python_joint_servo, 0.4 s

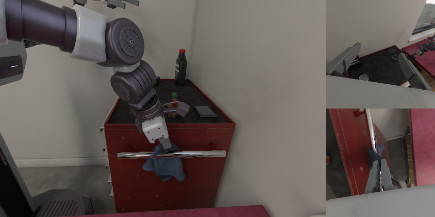R joints 99 33 -112 81 -51 0 -42, 676 -192 944, 39 19 -90, 7 -98 -17, 6. L joints 114 77 -55 114 -69 7 -81, 525 326 1385, 86 -42 -29, -49 -83 -26, 104. Torso joints 736. Camera 621 -544 1227, 9 91 -41, 100 -8 4
right.servo_j([1.723, 0.582, -1.949, 1.414, -0.886, -0.008, -0.739])
right.gripper.move(0.006)
left.servo_j([1.983, 1.335, -0.962, 1.997, -1.212, 0.119, -1.413])
left.gripper.move(0.104)
torso.move(0.736)

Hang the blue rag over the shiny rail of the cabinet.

right.servo_j([1.601, 0.695, -1.922, 1.326, -0.749, 0.098, -0.808])
right.gripper.move(0.005)
